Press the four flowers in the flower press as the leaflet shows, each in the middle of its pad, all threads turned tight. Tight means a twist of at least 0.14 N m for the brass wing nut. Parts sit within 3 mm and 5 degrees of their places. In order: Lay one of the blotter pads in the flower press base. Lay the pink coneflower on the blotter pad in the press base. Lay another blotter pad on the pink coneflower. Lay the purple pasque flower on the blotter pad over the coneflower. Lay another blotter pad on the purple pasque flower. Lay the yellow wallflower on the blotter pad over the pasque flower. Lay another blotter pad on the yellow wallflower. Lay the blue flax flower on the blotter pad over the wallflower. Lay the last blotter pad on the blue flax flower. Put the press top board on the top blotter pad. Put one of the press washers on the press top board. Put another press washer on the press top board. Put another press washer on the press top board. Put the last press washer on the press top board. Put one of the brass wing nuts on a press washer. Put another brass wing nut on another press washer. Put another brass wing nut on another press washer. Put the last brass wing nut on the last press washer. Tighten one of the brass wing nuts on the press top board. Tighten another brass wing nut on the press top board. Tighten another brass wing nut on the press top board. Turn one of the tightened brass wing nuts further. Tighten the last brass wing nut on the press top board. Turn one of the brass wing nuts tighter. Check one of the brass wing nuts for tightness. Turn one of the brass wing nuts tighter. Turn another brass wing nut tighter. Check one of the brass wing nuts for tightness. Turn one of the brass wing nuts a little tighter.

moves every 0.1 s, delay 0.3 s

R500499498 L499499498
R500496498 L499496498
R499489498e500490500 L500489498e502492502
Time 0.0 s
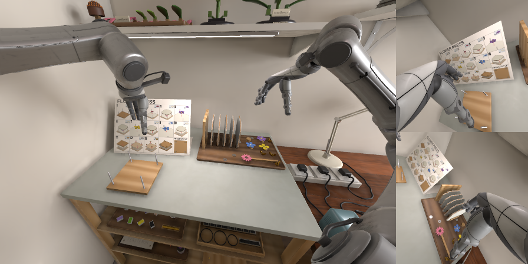C530 R568546370500600500455500589104t509490633i525612635m507613635r489613631e632554306 L453558358500600500545500411104t509510633i525388635m506387635r489387631e398509277 E473530

R499481498e500481500 L500481498e502483502
R499475498e500475500 L500475498e502478502
R500473498e500474500 L499473498e502478501
R500475498e500476500 L499475499e502479501
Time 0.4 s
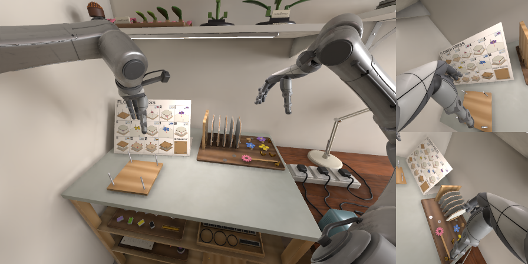C530 R568546370500600500455500589104t509490633i525612635m507613635r489613631e632554306 L453557358500600500545500411104t509510633i525388635m506387635r489387631e398510277 E473530

R500479498e500480500 L499480499e501481502
R499487499e500487500 L500488499e500486503
hold
hold
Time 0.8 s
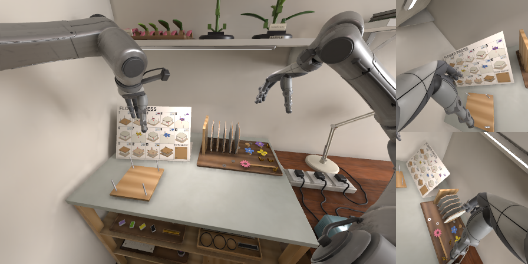C530 R568545370500600500455500589104t509490633i525612635m507613635r489613631e632553306 L452556358500600500545500411104t509510633i525388635m506387635r489387631e398510277 E473530

R500499498
hold
hold
B497498503
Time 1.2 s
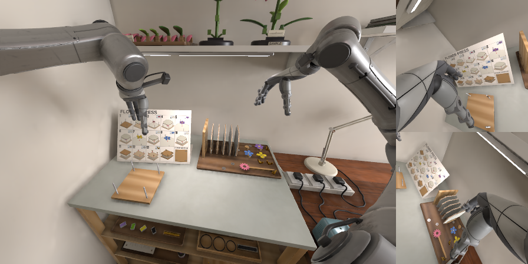C530 R568547370500600500455500589104t509490633i525612635m507613635r489613631e632554306 L453558358500600500545500411104t509510633i525388635m506387635r489387631e398510277 E473530

B489491511
B477480523
L503497496 B467471534
B461466540
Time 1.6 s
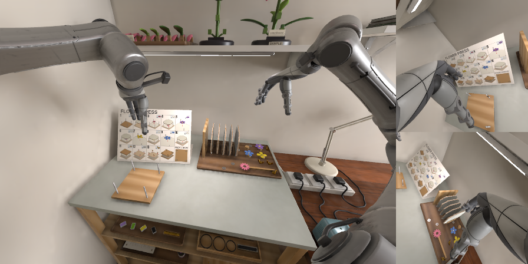C530 R568546370500600500455500589104t509490633i525612635m507613635r489613631e632554306 L453558358500600500545500411104t509510633i525388635m506387635r489387631e398509278 E473530

B461466539
B468472533
B479481522
B491492510
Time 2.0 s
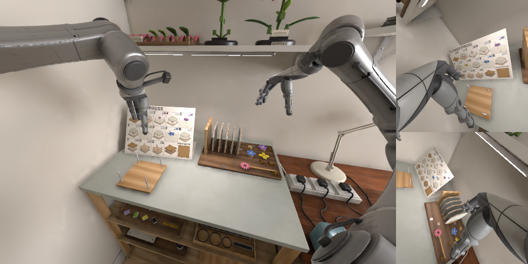C530 R569546369500600500455500589104t509490633i525612635m507613635r489613631e631555306 L453557358500600500545500411104t509510633i525388635m506387635r489387631e396509280 E473530

hold
hold
hold
hold
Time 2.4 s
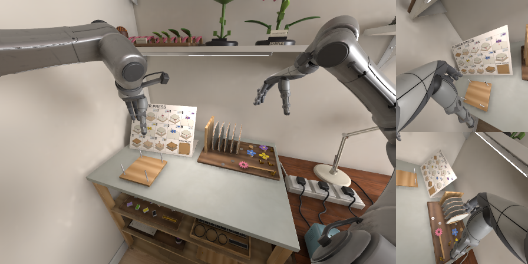C530 R567547370500600500455500589104t509490633i525612635m507613635r489613631e631553307 L452558359500600500545500411104t509510633i525388635m506387635r489387631e396510278 E473530

hold
hold
hold
hold
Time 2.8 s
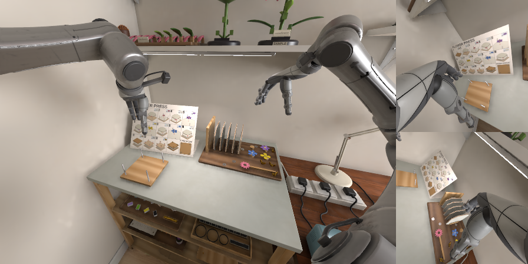C530 R568546370500600500455500589104t509490633i525612635m507613635r489613631e632554306 L453557358500600500545500411104t509510633i525388635m506387635r489387631e398509277 E473530

hold
hold
hold
Rr500489501
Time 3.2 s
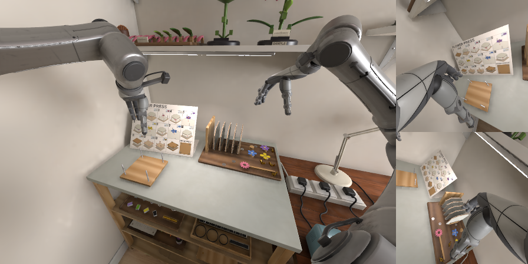C530 R568546370500600500455500589104t509490633i525612635m507613635r489613631e632554306 L452558358500600500545500411104t509510633i525388635m506387635r489387631e398509277 E473530

Rr499455493
Ri501500500r499437468
Rr500446443
Rr501475449
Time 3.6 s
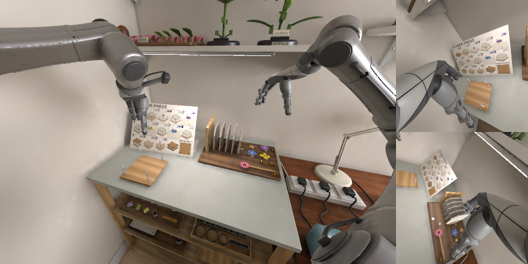C530 R568546370500600500455500589104t509490633i525612635m507613635r489606632e632554306 L453557358500600500545500411104t509510633i525388635m506387635r489387631e398509277 E473530

hold
hold
Rr500500498 L498499498
L494500496
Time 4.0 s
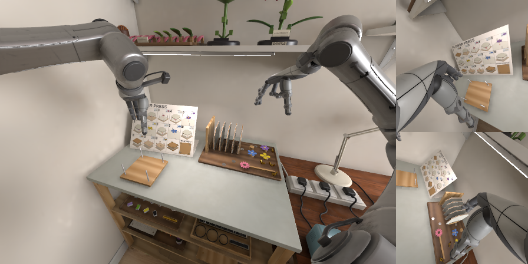C530 R568546370500600500455500589104t509490633i526612635m507613635r488544576e632554306 L453557358500600500545500411104t509510633i525388635m506387635r489387631e398509277 E473530

L488500492500500499500
L477500487499499499500
L466501482499499498500
L458502477499499498500
